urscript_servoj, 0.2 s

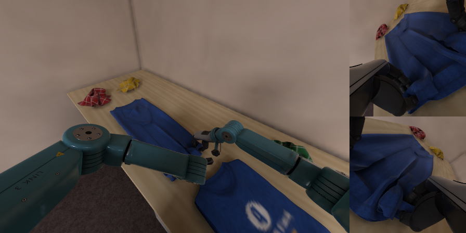R joints 57 33 -62 84 56 -50 0, 569 -121 797, 1 2 -100, 73 68 3, 10, tips 16 40 121, 21 62 123, 4 67 124. L joints 82 -1 -109 91 48 -102 141, 442 7 798, 1 1 -100, -73 -68 -2, 13, tips 16 -37 121, 21 -62 124, 4 -67 124. Torso joints 279. Base. Head 0 40. Camera 164 0 1344, 77 0 -64, 0 -100 0
servoj([0.9973, 0.5719, -1.0862, 1.4734, 0.9828, -0.8772, 0.0086]) # right
rq_move(229) # right
set_thumb([0.016, 0.040, 0.121]) # right
set_index([0.021, 0.062, 0.123]) # right
set_middle([0.004, 0.067, 0.124]) # right
servoj([1.4296, -0.0136, -1.8968, 1.5857, 0.8463, -1.7870, 2.4588]) # left
rq_move(220) # left
set_thumb([0.016, -0.037, 0.121]) # left
set_index([0.021, -0.062, 0.124]) # left
set_middle([0.004, -0.067, 0.124]) # left
set_torso([0.279])
set_base([0.000, 0.000, 0.0000])
set_head([-0.0013, 0.6982])

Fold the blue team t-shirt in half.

servoj([0.9984, 0.5662, -1.0872, 1.4656, 0.9819, -0.8761, 0.0069]) # right
rq_move(255) # right
set_thumb([0.017, 0.051, 0.117]) # right
set_index([0.021, 0.053, 0.121]) # right
set_middle([0.004, 0.061, 0.123]) # right
servoj([1.4288, -0.0136, -1.8976, 1.5808, 0.8454, -1.7828, 2.4560]) # left
rq_move(254) # left
set_thumb([0.017, -0.049, 0.118]) # left
set_index([0.020, -0.053, 0.121]) # left
set_middle([0.004, -0.060, 0.123]) # left
set_base([0.000, 0.000, -0.0001])
